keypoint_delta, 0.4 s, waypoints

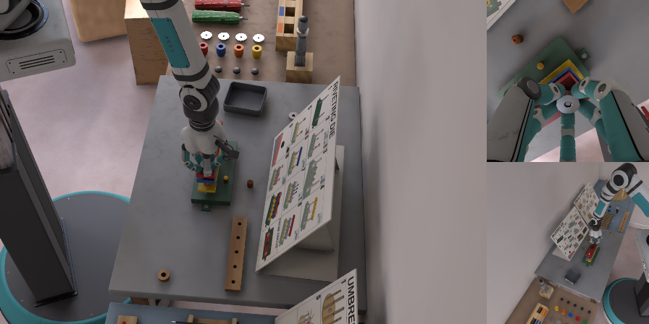R -96 1214 952, 0 100 0, -99 0 14, 22, tips 0 -19 146, 19 -6 147, 12 15 147, -11 15 147, -19 -6 147. Base. Camera 1346, 0 79 62, 100 0 0

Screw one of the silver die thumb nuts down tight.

R500500500509499498491499500t500495499i504498499m503505499r497504499l496498499 B500500500
